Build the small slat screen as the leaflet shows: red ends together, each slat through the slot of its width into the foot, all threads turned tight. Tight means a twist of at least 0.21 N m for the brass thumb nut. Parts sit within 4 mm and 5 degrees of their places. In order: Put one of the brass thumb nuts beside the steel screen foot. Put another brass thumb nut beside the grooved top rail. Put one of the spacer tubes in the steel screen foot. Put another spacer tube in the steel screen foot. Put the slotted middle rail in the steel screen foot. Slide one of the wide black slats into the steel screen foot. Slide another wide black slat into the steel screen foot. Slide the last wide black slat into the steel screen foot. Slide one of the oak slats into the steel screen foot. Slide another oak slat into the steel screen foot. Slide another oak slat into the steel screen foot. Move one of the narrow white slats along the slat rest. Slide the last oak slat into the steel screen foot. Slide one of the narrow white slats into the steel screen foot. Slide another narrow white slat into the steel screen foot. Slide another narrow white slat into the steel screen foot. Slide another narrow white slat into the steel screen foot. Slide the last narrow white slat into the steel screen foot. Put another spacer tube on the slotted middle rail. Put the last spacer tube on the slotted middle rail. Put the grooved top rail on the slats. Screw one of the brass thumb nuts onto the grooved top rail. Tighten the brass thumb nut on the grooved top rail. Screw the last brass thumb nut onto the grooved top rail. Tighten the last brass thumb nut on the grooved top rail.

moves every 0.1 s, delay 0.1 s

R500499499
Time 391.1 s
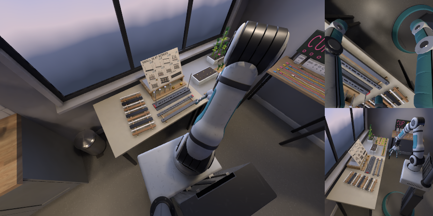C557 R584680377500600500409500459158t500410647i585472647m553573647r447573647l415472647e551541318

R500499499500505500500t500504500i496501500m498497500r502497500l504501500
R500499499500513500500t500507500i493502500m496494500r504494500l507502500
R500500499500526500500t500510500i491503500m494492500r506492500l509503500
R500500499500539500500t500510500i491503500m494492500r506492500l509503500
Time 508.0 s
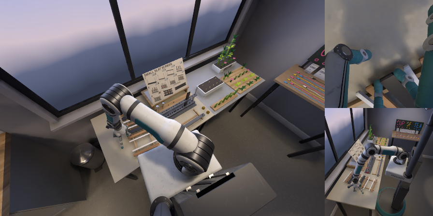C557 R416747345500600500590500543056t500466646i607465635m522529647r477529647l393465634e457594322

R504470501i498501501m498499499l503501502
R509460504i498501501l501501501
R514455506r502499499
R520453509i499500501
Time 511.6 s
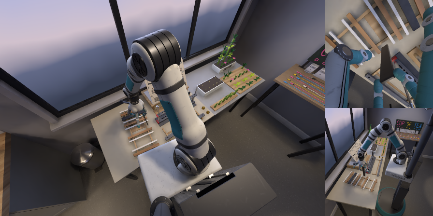C557 R456690364500600500590500543055t500467646i602467638m522528646r477529646l395466636e496545318

R505498493500497500500t500508497i496502503m493493497r507494497l501500501
R508497488500495500500i494502504l503501502
R513495483500493500500t500505499i493502504m493495498r507494498l503501502
R517494477500490500500t500503499
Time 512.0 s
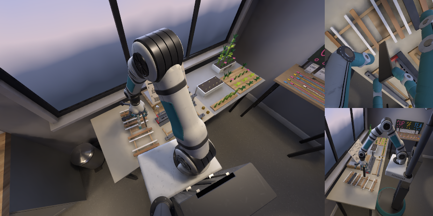C557 R458689360500600500588500548044t500474643i597469641m522523645r478525645l398467638e497544317

R521494473500487500500i496501502l504501503
R525493472500485500500i496501502l505501503
R528492475500484500500i496501502m493498498l503501502
R529491479500483500500
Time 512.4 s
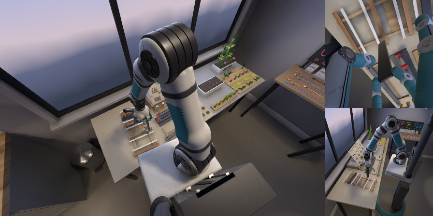C557 R467687349500600500576500565041t500477642i592470644m522522645r478522645l403468642e503538310

R530490487500483500500i498501501l501500500
R532489495500483500500
R534488504499483500500l502501501
R534487512499483499500l504501502
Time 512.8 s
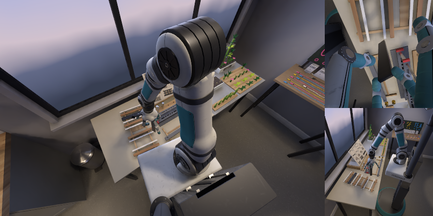C557 R481682345499600500556500583041t500477642i589471645m522522645r478522645l404469642e512533302

R535487520500482499500
R535486524500482500500
R536486528500483500500l503501501
R536486530501483499500
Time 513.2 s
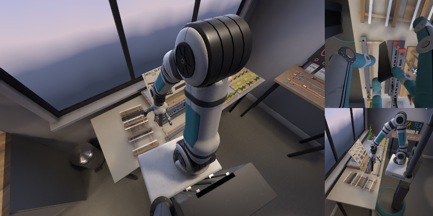C557 R496677354499600500531501595041t500477642i589471645m522522645r478522645l408470644e520531300

R536486531501482499500l503501501
R536486532500482499500
R537486531500482499500
R536486531501482499500
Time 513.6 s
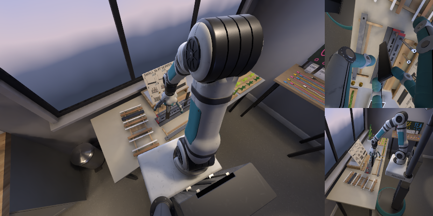C557 R509671366499600500508500600041t500477642i589471645m522522645r478522645l411471645e525531302

R535486531501483499500
R533486531500483499500
R529487532500483500500
R524489531500483500500
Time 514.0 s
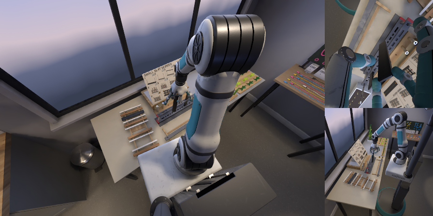C557 R526665382500600500478500598041t500477642i589471645m522522645r478522645l411471645e528533306

R518491530501484499500
R511492528501485499500
R504494524500487500500
R500496520500489500500
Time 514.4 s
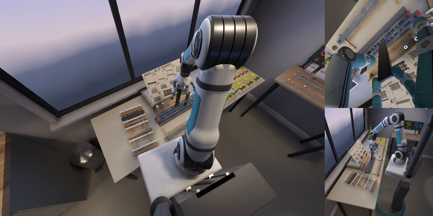C557 R532661395500600500455500589041t500477642i589471645m522522645r478522645l411471645e531536314

R498497515501492500500
R496498509501495500500
R497498504
R499499502500499500500
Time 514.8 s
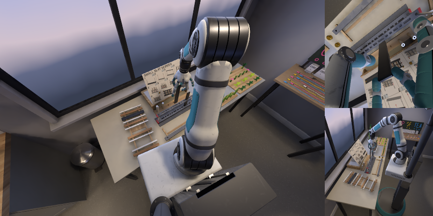C557 R531660401500600500446500584041t500477642i589471645m522522645r478522645l411471645e530538318

R500499501500499500500
hold
hold
hold
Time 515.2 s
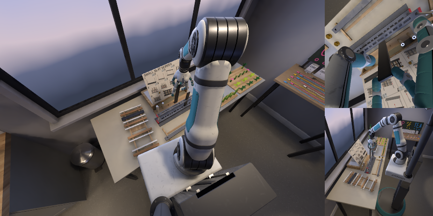C557 R531660402500600500445500583041t500477642i589471645m522522645r478522645l411471645e530538319

hold
hold
R500500498
hold
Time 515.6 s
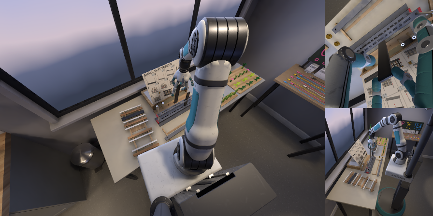C557 R531660402500600500445500583041t500477642i589471645m522522645r478522645l411471645e530538319

hold
R501499499
hold
hold
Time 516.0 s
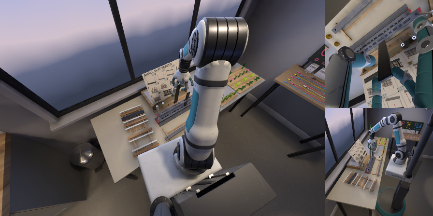C557 R531660402500600500445500583041t500477642i589471645m522522645r478522645l411471645e530538319

hold
hold
hold
hold
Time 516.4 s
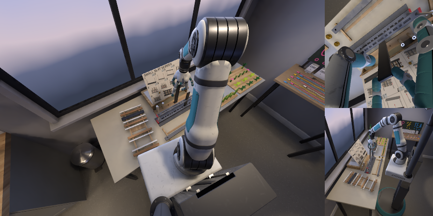C557 R531660402500600500445500583041t500477642i589471645m522522645r478522645l411471645e530538319

hold
hold
hold
hold
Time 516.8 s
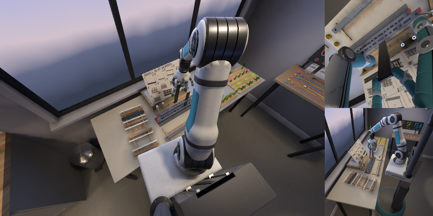C557 R531660402500600500445500583041t500477642i589471645m522522645r478522645l411471645e530538319

hold
hold
hold
hold
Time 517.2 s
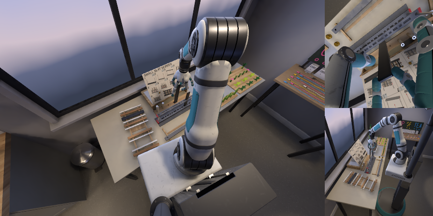C557 R531660402500600500445500583041t500477642i589471645m522522645r478522645l411471645e530538319

hold
hold
hold
hold
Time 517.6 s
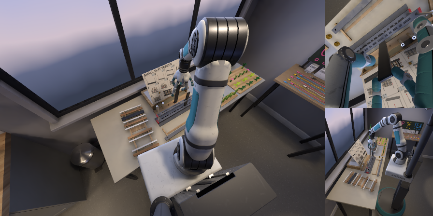C557 R531660402500600500445500583041t500477642i589471645m522522645r478522645l411471645e530538319

hold
hold
hold
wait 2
R501501498
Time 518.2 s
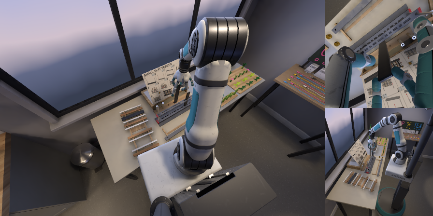C557 R531660402500600500445500583041t500477642i589471645m522522645r478522645l411471645e530538319

R501502498
R502505497
R503507496
R503508496
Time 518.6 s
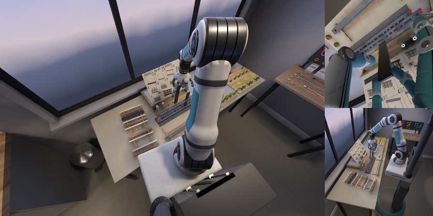C557 R531662401500600500445500583041t500477642i589471645m522522645r478522645l411471645e530538319

R503507497
R503505497
R502503497
hold
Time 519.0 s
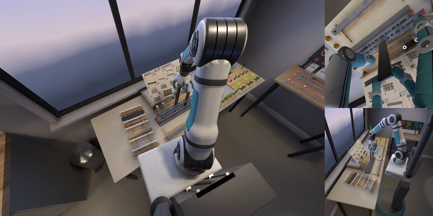C557 R532666400500600500445500583041t500477642i589471645m522522645r478522645l411471645e531539321

hold
hold
hold
hold
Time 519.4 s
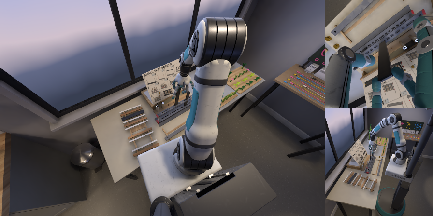C557 R532666400500600500445500583041t500477642i589471645m522522645r478522645l411471645e531539321

hold
hold
hold
hold
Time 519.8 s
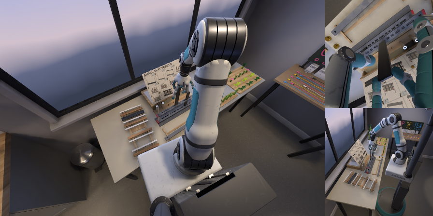C557 R532666400500600500445500583041t500477642i589471645m522522645r478522645l411471645e531539321

hold
hold
hold
hold
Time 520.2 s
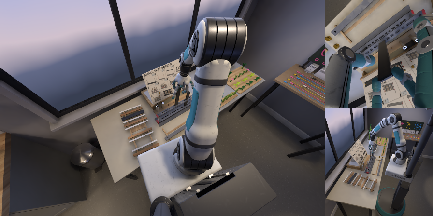C557 R532666400500600500445500583041t500477642i589471645m522522645r478522645l411471645e531539321

hold
hold
hold
hold
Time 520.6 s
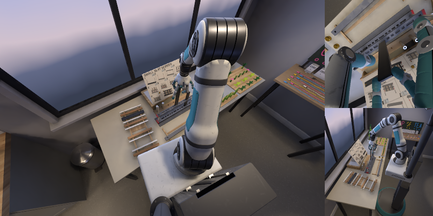C557 R532666400500600500445500583041t500477642i589471645m522522645r478522645l411471645e531539321

hold
hold
hold
hold
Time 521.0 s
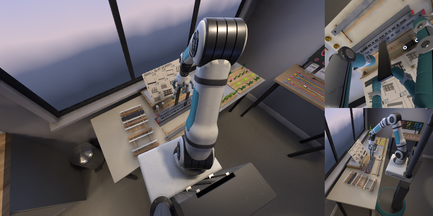C557 R532666400500600500445500583041t500477642i589471645m522522645r478522645l411471645e531539321

hold
hold
hold
R500500499
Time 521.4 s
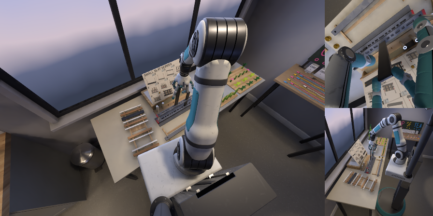C557 R532666400500600500445500583041t500477642i589471645m522522645r478522645l411471645e531539321

R500501499
R501502499
R501502499
R501502499
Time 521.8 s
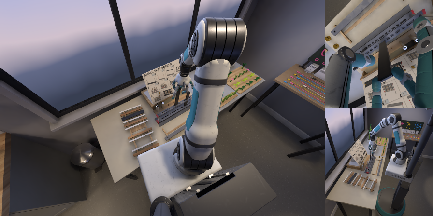C557 R532667400500600500445500583041t500477642i589471645m522522645r478522645l411471645e531539321

R501503499
R500503499
R500502499
hold
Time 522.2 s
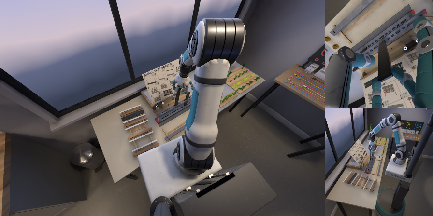C557 R532668400500600500445500583041t500477642i589471645m522522645r478522645l411471645e531540322

hold
R501499499
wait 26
R500504499
R499511499500500499500
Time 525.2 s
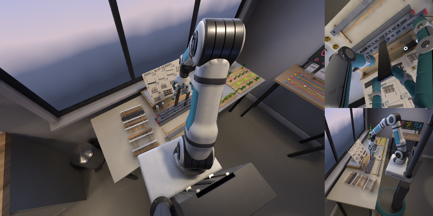C557 R533669400500600500445500583041t500477642i589471645m522522645r478522645l411471645e531540322

R499522499
R500531499
R501536499
R501536499
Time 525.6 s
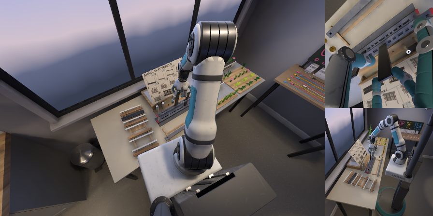C557 R532678400501600500445501583041t500477642i589471645m522522645r478522645l411471645e531543328

R500529499
R500521499
R500513499
R501508498m494498498r506498498
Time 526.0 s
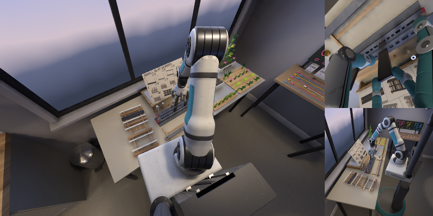C557 R532692400501600499445501583041t500477642i589471645m522522645r478522645l411471645e531549336

R501506498t500494502i506498497m497502500r503502500l494498497
R501505498t500484504i515495491m503510501r497510501l487496492
R502504498t500478504i518494489m507515502r493515502l482494489
R502504498t500483502i516495489m506515501r494514501l486496490
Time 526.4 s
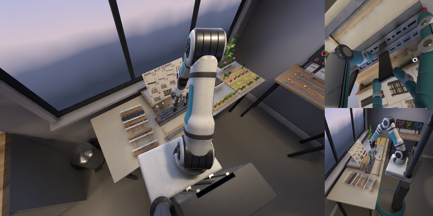C557 R532695399501600500445501583055t500466645i599468640m523527646r476528646l403468640e531551338

R501505497i511496491r497509501l490497492
R501505497m501504500r499504500l493498494
R502502497l496499497
R502500497i501500499l497499498
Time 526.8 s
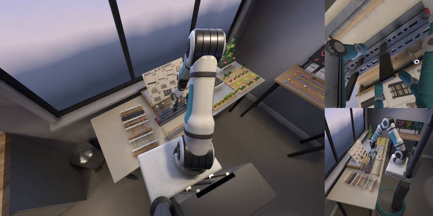C557 R533698399501600500445501583079t500453646i612463630m528539646r472538647l389464630e531552339

hold
hold
hold
R500494499
R500487499
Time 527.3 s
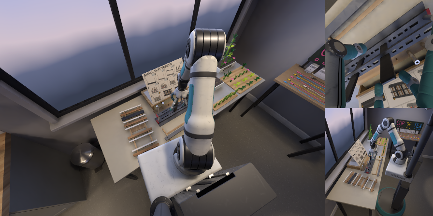C557 R533698398501600500445501583079t500453646i613463629m528539646r472539647l387463629e531552339

R500477499500501500500
R499469499500503500500t500501500m499499500r501499500
R489468497500508500500t500504500m497496500r503496500
R477474496500513500500t500503500i499500501m498497500r502497500l501500501
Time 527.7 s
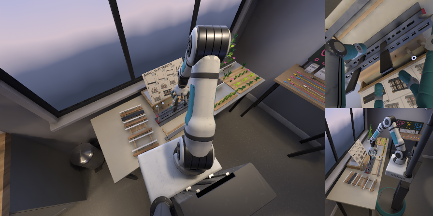C557 R533689398501600500447500585079t500453646i613463629m528539646r472539647l387463629e531547333

R463485495500514500500t500501500i500500499m500499500r501499500l501500500
R453495493500515500500t500501500i500500499m500499500r501499500
R450499492500515500500t500505499i499500501m498497499r503496499l501500500
R450500492500515501500t500501500i501500499m499499500r501499500l497499497
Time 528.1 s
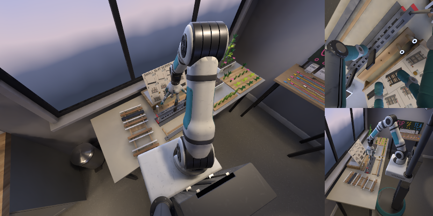C557 R517681396501600500466500594073t500456646i612464630m526536646r474536647l390464632e524543328

R450500492500515501500l498499498
R450499492500515501500l495499496
R450499492500515501500l497499498
R450500493500515501500l496499496
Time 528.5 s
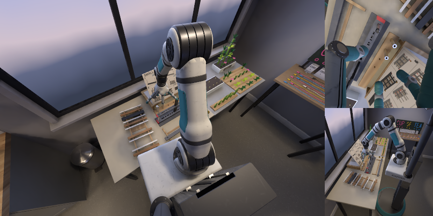C557 R498682393501600500485500599070t500457646i612464629m526535646r475534647l391464633e515544327

R451502493500515501500
R452505493500515501500i500500501
R454510493500515501500
R456515493500515500500
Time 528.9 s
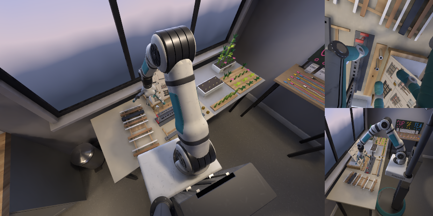C557 R472683390501600500512500599070t500457646i613463629m526535646r475535647l388463629e505547327

R458521493500515501500
R459525494500515501500
R461527494501515501500
R461529494501514501500
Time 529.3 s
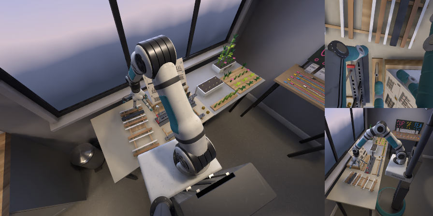C557 R453692387501600499535500594070t500457646i613464629m526535646r475535647l387463629e493555331

R461530494500514501500
R462531494500515501500
R462531494501515501500
R461530494501515501500
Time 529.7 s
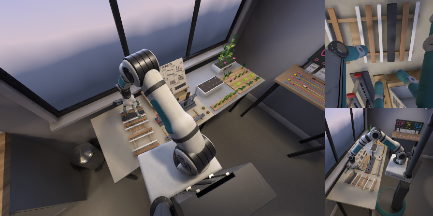C557 R435706384501600499555500583070t500457646i613464630m526535646r475535647l387463629e481568334

R461530494500515501500
R461530494500515501500
R461530494501515501500
R462530494501515501500
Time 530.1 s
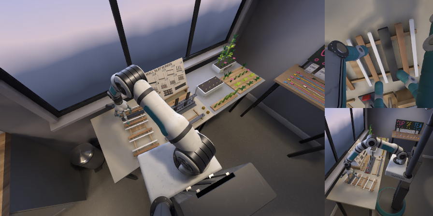C557 R417720382501600499573500568070t500457646i613464630m526535646r475535647l387463629e470584334

R465532495500514501500
R470532496500514501500
R483529497501512501500
R495523499501508501500
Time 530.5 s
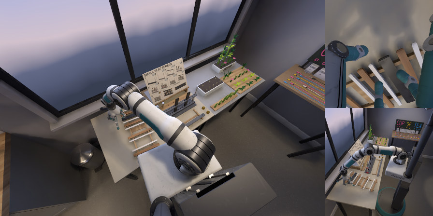C557 R402733380501600499585500552070t500457646i613464630m526535646r475535647l387463629e461605333

R500512500
R502502500500501501500
R502499499
hold
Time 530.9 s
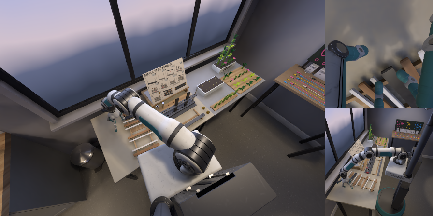C557 R399742379500600500590500543070t500457646i613464630m526535646r475535647l387463629e460611333

hold
R502504499
R503509499
R503512500
